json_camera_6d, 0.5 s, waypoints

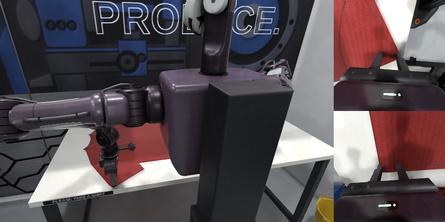R 244 200 992, 0 91 41, -21 -40 89, 40. L -225 289 781, 0 91 41, 21 40 -89, 40. Base. Camera 1400, 1 -91 -41
{"right": {"position": [0.244, 0.200, 0.992], "rotation": [-0.977, 0.083, -0.197, -0.213, -0.400, 0.891], "gripper": 0.040}, "left": {"position": [-0.225, 0.289, 0.781], "rotation": [0.978, -0.085, 0.191, 0.209, 0.396, -0.894], "gripper": 0.040}, "base": [0.000, 0.000, 0.000]}

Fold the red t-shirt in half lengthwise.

{"right": {"position": [0.243, 0.202, 0.994], "rotation": [-0.977, 0.083, -0.197, -0.213, -0.399, 0.892], "gripper": 0.036}, "left": {"position": [-0.225, 0.292, 0.784], "rotation": [0.978, -0.086, 0.192, 0.210, 0.397, -0.893], "gripper": 0.036}, "base": [0.000, 0.000, 0.000]}
